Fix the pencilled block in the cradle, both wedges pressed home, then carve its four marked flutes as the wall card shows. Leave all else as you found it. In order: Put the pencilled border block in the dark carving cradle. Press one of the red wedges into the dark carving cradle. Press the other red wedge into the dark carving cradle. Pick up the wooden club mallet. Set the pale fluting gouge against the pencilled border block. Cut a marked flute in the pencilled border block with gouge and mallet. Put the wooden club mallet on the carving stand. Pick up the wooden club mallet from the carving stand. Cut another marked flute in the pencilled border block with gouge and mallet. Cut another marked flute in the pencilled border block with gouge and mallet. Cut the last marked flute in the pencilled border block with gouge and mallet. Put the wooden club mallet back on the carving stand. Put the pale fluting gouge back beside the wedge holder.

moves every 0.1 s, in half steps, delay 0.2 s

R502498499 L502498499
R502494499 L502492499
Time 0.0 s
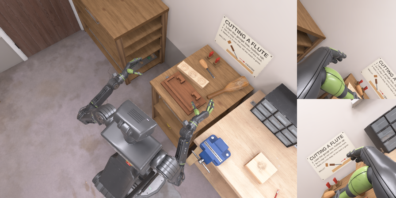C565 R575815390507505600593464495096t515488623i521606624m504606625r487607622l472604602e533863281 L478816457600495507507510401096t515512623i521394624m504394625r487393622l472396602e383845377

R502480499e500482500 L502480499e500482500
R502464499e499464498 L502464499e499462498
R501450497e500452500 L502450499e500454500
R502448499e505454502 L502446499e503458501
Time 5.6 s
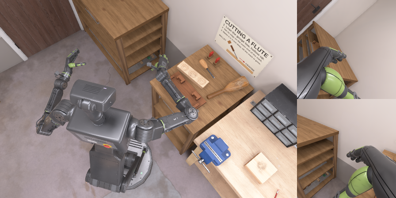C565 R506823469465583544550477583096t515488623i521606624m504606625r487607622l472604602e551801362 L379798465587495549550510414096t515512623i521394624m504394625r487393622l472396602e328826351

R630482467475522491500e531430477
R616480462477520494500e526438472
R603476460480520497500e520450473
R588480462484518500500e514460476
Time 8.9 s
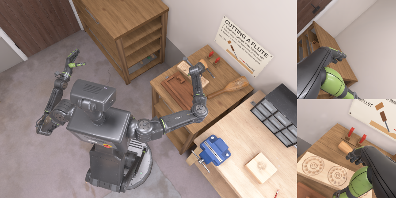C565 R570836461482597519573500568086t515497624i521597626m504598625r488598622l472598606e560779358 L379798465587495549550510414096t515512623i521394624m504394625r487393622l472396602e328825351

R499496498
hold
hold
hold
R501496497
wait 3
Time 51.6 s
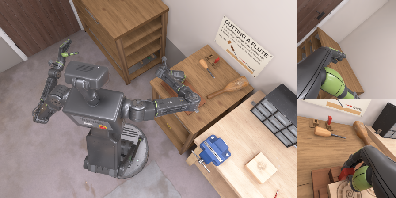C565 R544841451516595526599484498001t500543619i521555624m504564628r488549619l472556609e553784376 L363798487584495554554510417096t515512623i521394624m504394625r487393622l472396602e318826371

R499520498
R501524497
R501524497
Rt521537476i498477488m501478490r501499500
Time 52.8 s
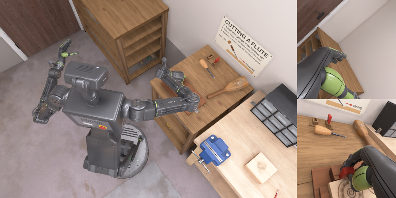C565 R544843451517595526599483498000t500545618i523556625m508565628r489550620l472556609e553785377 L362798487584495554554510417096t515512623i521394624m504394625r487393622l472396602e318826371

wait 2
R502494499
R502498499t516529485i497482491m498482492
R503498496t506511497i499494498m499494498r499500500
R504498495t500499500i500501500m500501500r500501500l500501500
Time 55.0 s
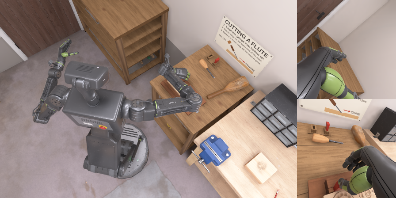C565 R550832452516595526599483499023t515530623i521567625m504569625r488569621l472571609e555779373 L362798487584495554554510417096t515512623i521394624m504394625r487393622l472396602e318826371

R531480506t499497500
R515488503
hold
hold
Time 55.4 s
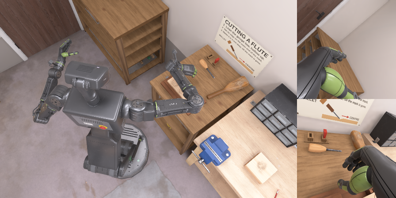C565 R560826454516595526599484498030t515524625i521569625m504570625r488569621l472571609e556777370 L363798487584495554554510417096t515512623i521394624m504394625r487393622l472396602e318826371

hold
B503499500
B512496500
B525492501
B538489502
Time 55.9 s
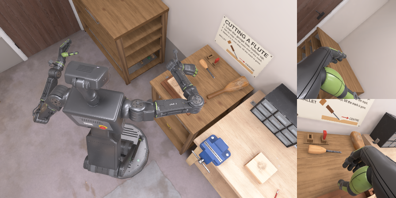C565 R561825454516595526599484498030t515524624i521569625m504570625r488569621l472571609e556776370 L363798487584495554554510417096t515512623i521394624m504394625r487393622l472396602e319826371

B547487502
B552485502
B553484502
B550485502
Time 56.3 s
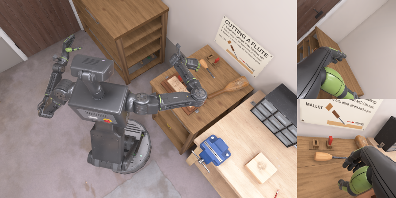C565 R567825468516595527599484499030t515524624i521569625m504570625r488569621l472571609e563777385 L369797500584495554555510417096t515512623i521394624m504394625r487393622l472396602e326827384

B543487502
B533490502
B520494501
B507498500
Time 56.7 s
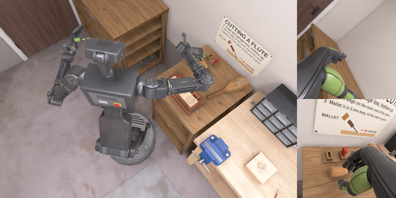C565 R578826490515595526599484499030t515524624i521569625m504570625r488569621l472571609e573776405 L380798521583495555555510417096t515512623i521394624m504394625r487393622l472396602e336826403

hold
hold
hold
hold
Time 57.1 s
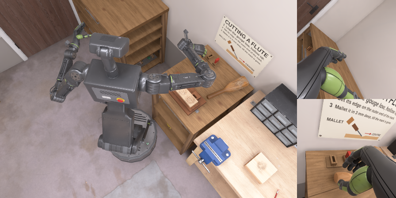C565 R580825494516595526599484499030t515524624i521569625m504570625r488569621l472571609e576776409 L382797524583495555555510417096t515512623i521394624m504394625r487393622l472396602e338826407

hold
hold
hold
hold
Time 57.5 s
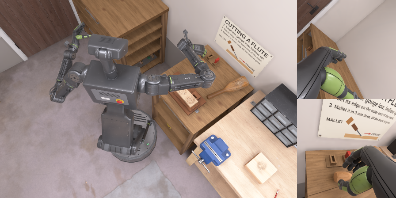C565 R580825494516595526599484500030t515524624i521569625m504570625r488569621l472571609e576777410 L381798524583495555555510417096t515512623i521394624m504394625r487393622l472396602e338826407

R505498497500506500500
R513500500501512502500
R523500501504522503500
R532502501505530504500
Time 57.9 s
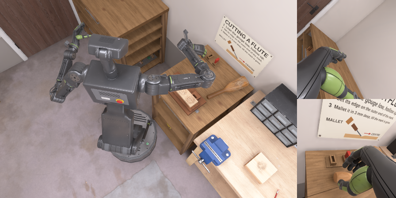C565 R580825494516595526599484498030t515524624i521569625m504570625r488569621l472571609e576777410 L381798524583495555555510417096t515512623i521394624m504394625r487393622l472396602e339826407

R541502501503536505500
R546502500503540505500
R546502500506544506500
R547502499506546506500
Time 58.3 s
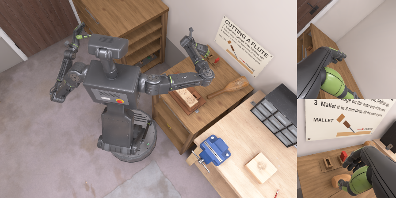C565 R587826494518595525597487477030t515524624i521569625m504570625r488569621l472571609e575778414 L381798524583495555555510417096t515512623i521394624m504394625r487393622l472396602e339826407

R550502500506546506500
R550504500505544504500
R546506500505542504500
R541510501505538504500
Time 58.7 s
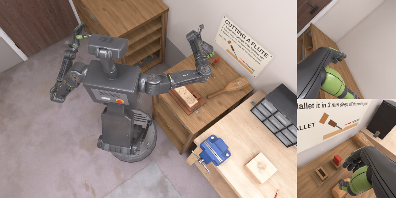C565 R598827495521595521584493446030t515524624i521569625m504570625r488569621l472571609e572780422 L381798524583495555555510417096t515512623i521394624m504394625r487393622l472396602e339826407

R538512500505534504500e482498542
R534512500504530503500
R522508499503522501500
R512506498503512501500
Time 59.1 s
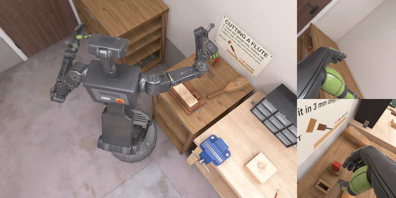C565 R608830495523596517565498424030t515524624i521569625m504570625r488569621l472571609e568781430 L381798524583495555555510417096t515512623i521394624m504394625r487393622l472396602e339826407

R505500497500506500500
R501498497500502500500
hold
hold
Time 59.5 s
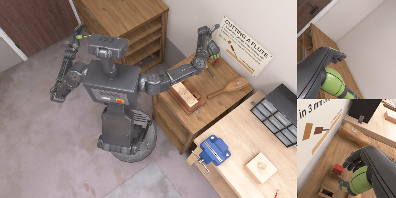C565 R612832495524596516556499417030t515524624i521569625m504570625r488569621l472571609e566781435 L381798524583495555555510417096t515512623i521394624m504394625r487393622l472396602e339826407

R503502496
R508506493497500499500
R516512491496500497500
R519518490495500496500
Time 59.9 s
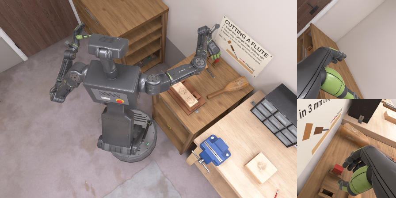C565 R612832495524596516556500417030t515524624i521569625m504570625r488569621l472571609e566781435 L381798524583495555555510417096t515512623i521394624m504394625r487393622l472396602e339826407

R523526488494500494500
R525530487494500494500
R521532489495500496500
R512528493
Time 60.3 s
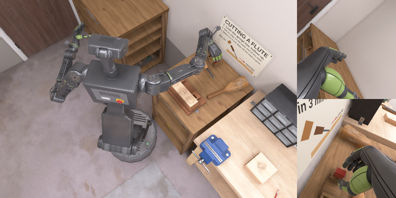C565 R616836493527596512556495417030t515524624i521569625m504570625r488569621l472571609e565783436 L381798524583495555555510417096t515512623i521394624m504394625r487393622l472396602e339826407

R504524495
R501520497
R499514498
R497508499
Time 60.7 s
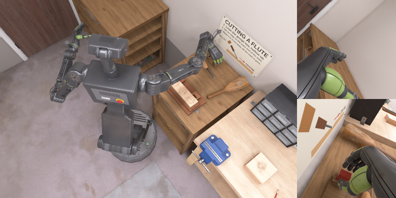C565 R620843492528595510556492417030t515524624i521569625m504570625r488569621l472571609e563786438 L381798524583495555555510417096t515512623i521394624m504394625r487393622l472396602e339826407

hold
hold
hold
Rt500505500i500496500m500495500r500496500l500495500
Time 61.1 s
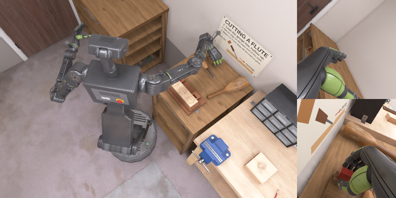C565 R620846492528595510556492418030t515524624i521569625m504570625r488569621l472571609e562787439 L381798524583495555555510417096t515512623i521394624m504394625r487393622l472396602e339826407

hold
Rt500505500i500495500m500495500r500496500l500495500
Rt500504500i500496500m500495500r500496500l500495500
Rt500504500i500496500m500495500r500496500l500495500
Rt500504500i500495500m500495500r500496500l500494500
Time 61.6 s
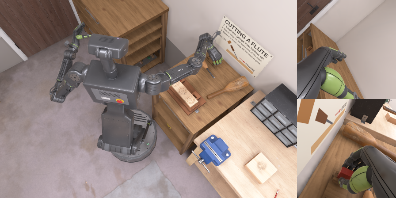C565 R620846492528595510556492417020t515530624i521564625m504564625r488565621l472566609e562787439 L381798524583495555555510417096t515512623i521394624m504394625r487393622l472396602e339826407

Rt500504500i500495500m500495500r500495500l500494500
Rt500499500i500495500m500495500l500494500
Rt501507498i500497499m500499499r500494500
R499498498t502522492i499490496m500496497
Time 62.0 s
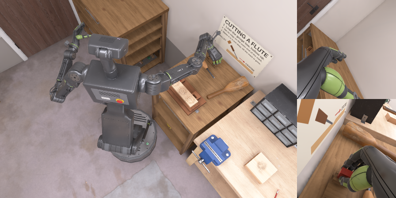C565 R620846492529595510556492417012t515532625i521559626m504558626r488559621l472558609e562787439 L381798524583495555555510417096t515512623i521394624m504394625r487393622l472396602e339826407

Rt504535484i499484493m501493496
Rt505536482i499480491m501490495
Ri499479490m501488494r500499500
Ri498478490
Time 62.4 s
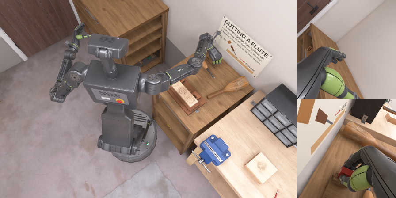C565 R620846492528595510556492417008t515536623i521559626m504559625r488554621l472555609e562787439 L381798524583495555555510417096t515512623i521394624m504394625r487393622l472396602e339826407

Rr500499500
hold
hold
hold
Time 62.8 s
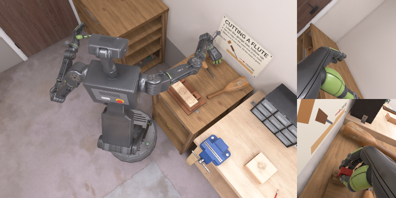C565 R620846492528595510556492417008t515536624i528557625m505560625r488553621l472555609e562787439 L381798524583495555555510417096t515512623i521394624m504394625r487393622l472396602e339826407

hold
hold
R499492498t506535482m500485493
R499486498
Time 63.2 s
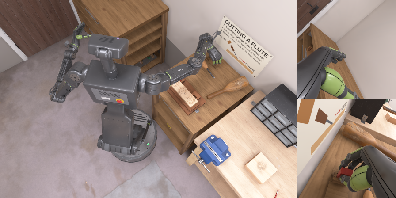C565 R620846492528595510556492417008t515536624i528557625m505560625r488553621l472555609e562787439 L381798524583495555555510417096t515512623i521394624m504394625r487393622l472396602e339826407

R499478498500498500500
R496470497t508535482i491479490
R492458498498492501500
R489446497498488501500
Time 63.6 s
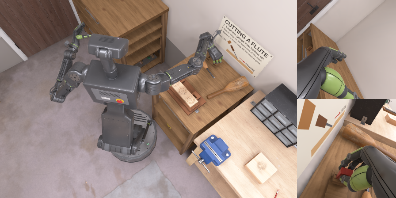C565 R620843492528595510557492418008t515536624i528557625m504560625r488553621l472555609e563786438 L381798524583495555555510417096t515512623i521394624m504394625r487393622l472396602e339826407

R483442498497480499500
R478446496496474500500e527472458
R469456494494466501500
R467468493492462502500
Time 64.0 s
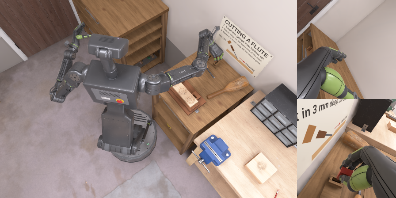C565 R617832492527595512566491425008t516536624i525558626m504559625r488553621l472555609e567782432 L381798524583495555555510417096t515512623i521394624m504394625r487393622l472396602e339826407

R465480494492458502500
R465488494494458501500
R463492495494456501500t507535482i495477488m501487494
R460494494492454502500
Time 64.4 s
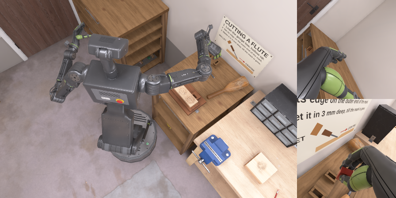C565 R610826491522596514584488448008t516536624i525558626m504559625r488553621l472555609e572778422 L381798524583495555555510417096t515512623i521394624m504394625r487393622l472396602e338826407

R460494494491452500500
R460492494491452500500t505534482i500478490m500490495
R461492496492454502500
R461492496492456502500t500533483i499476489m500492496
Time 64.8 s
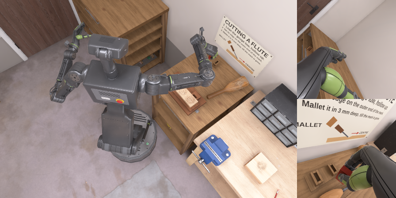C565 R601826490517597515597486480006t521537624i519560625m505555624r488553621l472555609e576776412 L381798524583495555555510417096t515512623i521394624m504394625r487393622l472396602e339826407

R463492495494456501500i493474488m501490495
R461494496494454501500
R461494496492454502500t499533483i500476489
R463492495492456502500
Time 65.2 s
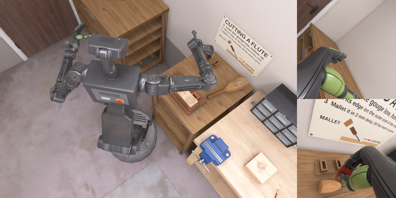C565 R593824489511598514598487514006t521537623i520560626m504556624r488553621l472555609e577774403 L381798524583495555555510417096t515512623i521394624m504394625r487393622l472396602e339826407

R463492495492456502500
R461492496494456501500
R464494497494460501500t498532483i503477490m500492496
R470494496495466503500
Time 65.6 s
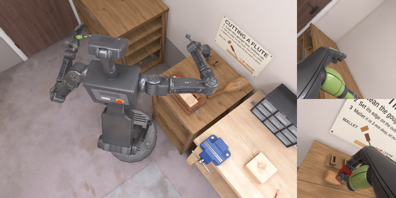C565 R585824488506599511588490547006t521537623i516560625m504556624r488553621l472555609e578772396 L381798524583495555555510417096t515512623i521394624m504394625r487393622l472396602e339826407

R478494498496476502500t497532484i500476489
R486496499498484501500i495476488m501487494
hold
R499498498500498500500
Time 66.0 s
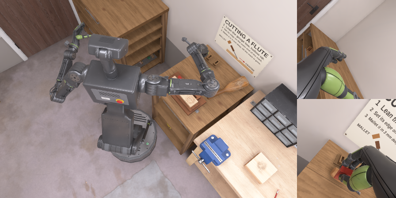C565 R579823488503600509575492565008t518537623i525559626m504560626r488553621l472555609e578770392 L381798524583495555555510417096t515512623i521394624m504394625r487393622l472396602e339826407

R499498498i500477490
hold
hold
B494500499
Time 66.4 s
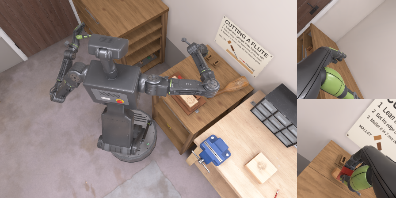C565 R579823487503600508574492567007t515537623i517559625m504559625r488553621l472555609e578770391 L381798524583495555555510417096t515512623i521394624m504394625r487393622l472396602e339826407

B484499498
B471499497
B461498496
B451498495
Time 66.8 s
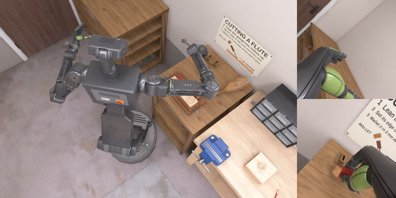C565 R578823484503600508574493567007t515537623i516560625m504558625r488553621l472555609e577770388 L381798522584495555555510417096t515512623i521394624m504394625r487393622l472396602e338826405

B445498494
B440498493
Rt501532484 B438498493
B438498493
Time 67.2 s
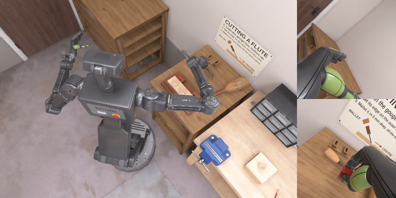C565 R576823459503600509575492565007t515537623i516560625m504558625r488553621l472555609e574770366 L380797500584495553553510416096t515512623i521394624m504394625r487393622l472396602e335826386

B441498493
B445498493
B453498495
B461498496
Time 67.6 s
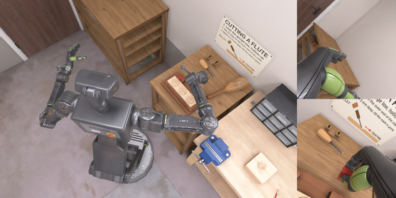C565 R573823430503600508577492564007t514537623i516560625m504559625r488553621l472555609e569770338 L378797475586495551552510415096t515512623i521394624m504394625r487393622l472396602e331826363

B471499497
B482499498
B493500499
Rt501531484i504476489
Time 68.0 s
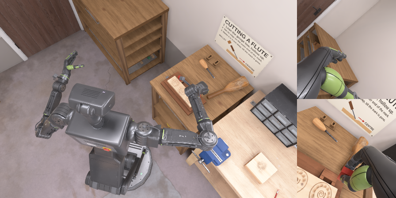C565 R571823413503600509577492563007t514537623i516560625m504559625r488553621l472555609e566770319 L376797460586495550551511414096t515512623i521394624m504394625r487393622l472396602e328826347

hold
hold
hold
hold
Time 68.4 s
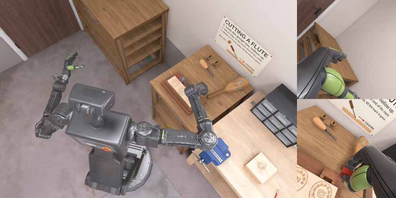C565 R571823413503600508577492563007t514537623i517559625m504559625r488553621l472555609e565770317 L376798461586495550551510414096t515512623i521394624m504394625r487393622l472396602e327826346

hold
hold
hold
R497504504
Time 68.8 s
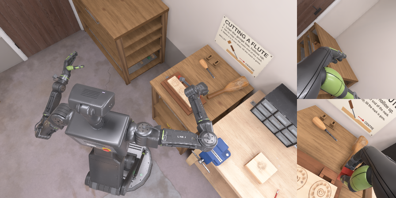C565 R571823412503600508577492563007t514536623i517559625m504559625r488553621l472555609e565770317 L376797460586495550551510414096t515512623i521394624m504394625r487393622l472396602e327826346

R495510507501498502500
R489520513500496504500
R487528518500494504500
R487532518500494504500
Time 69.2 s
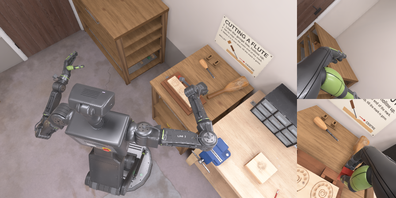C565 R571825414502600509577493563007t514536623i517559625m504559625r488553621l472555609e565770317 L376798460586495550551510414096t515512623i521394624m504394625r487393622l472396602e327826346

R490528515500496504500
R493520508
R496510502
hold
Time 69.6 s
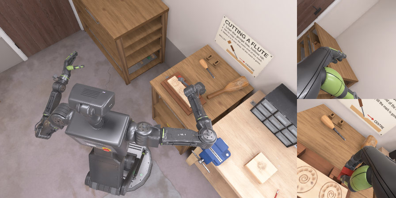C565 R568831417498600508575496566007t514536623i517559625m504559625r488553621l472555609e565772321 L376798460586495550551510414096t515512623i521394624m504394625r487393622l472396602e327826346

hold
R499498498500498500500
hold
Rt501531485i503475489m500487493
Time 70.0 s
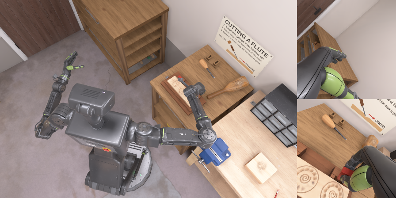C565 R568832418498600508575496566007t514536623i517559625m504559625r488553621l472555609e565773321 L376798460586495550551510414096t515512623i521394624m504394625r487393622l472396602e327826346

hold
R498500501497498499500
R498504501496496497500i501477489
R498506501
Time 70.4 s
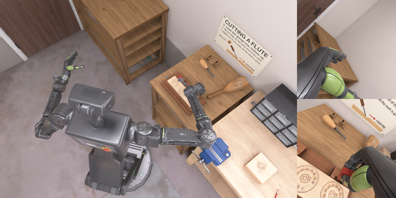C565 R568832417498600508574496567008t513536623i519559625m503559625r488553621l472555609e565773321 L376798460586495550551510414096t515512623i521394624m504394625r487393622l472396602e327826346

R498508501i500479490
R497508499t504532485i498482492m502485493
R499508498t505532485i499481491
R498504501t506529487i500481492m501486493
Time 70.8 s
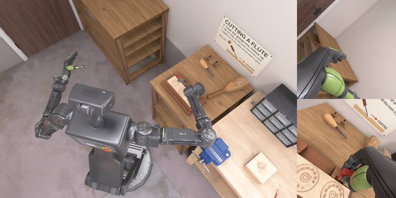C565 R568834418499600507573496568008t510536623i519558625m503560626r487553622l472555609e565774322 L376798460586495550551510414096t515512623i521394624m504394625r487393622l472396602e327826346

R496500502t506527488i499484493r500499500
R495498503i501482492
R495498503t506528488i500483492
Ri498484493
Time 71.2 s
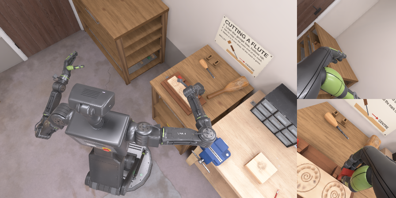C565 R568836418499600507573496568008t511536623i521558625m503560626r487553622l472555609e565774323 L376798460586495550551510414096t515512623i521394624m504394625r487393622l472396602e327826346

R498496501t506530487i497486494
Rt507531486i497484493
hold
R499498498t508536481i498479490m502484492
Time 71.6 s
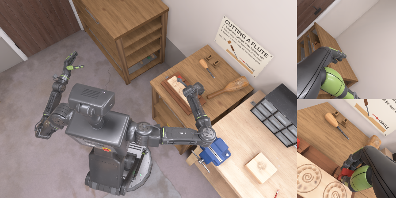C565 R567835419499600507573496568008t511536624i522557625m503559625r487553622l472555609e565774323 L376798460586495550551510414096t515512623i521394624m504394625r487393622l472396602e327826346

R501500497502500504500t509539478i499476488m502484491r500501500
R503502494506500506500t510541477i499474487m502482491r500499500l500498500
R506506490512500509500
R507508487517500511500r500500501
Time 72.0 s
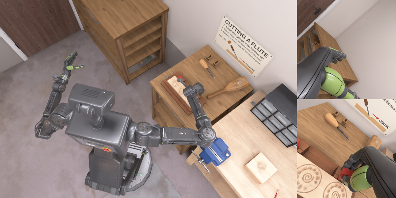C565 R567836419497600507573497568007t512536623i521558625m502559625r487552621l472555609e565774323 L376798460586495550551510414096t515512623i521394624m504394625r487393622l472396602e327826346

R509510486518500513500t509542476m505485492r500502501
R509510486519500515500
R509514488516500512500
R506518490512500509500t508543476m503483492r500499500
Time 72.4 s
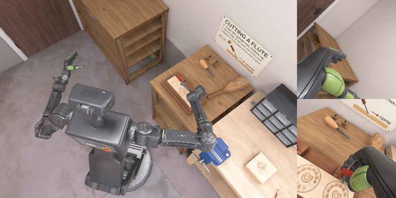C565 R569838417489597519573495568007t514536624i521558625m501558625r487552622l472554609e565772317 L376798460586495550551510414096t515512623i521394624m504394625r487393622l472396602e327826346

R503520494
R501518497
R500516500m498481489
R500516500
